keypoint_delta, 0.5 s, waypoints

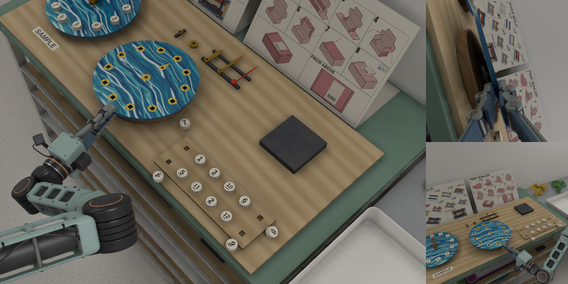R -261 1128 859, 55 -3 83, 0 -100 -4, 8. Base. Camera 1192, 0 83 56, 100 0 0

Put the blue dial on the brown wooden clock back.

R500521499500490501500506501 B500499500
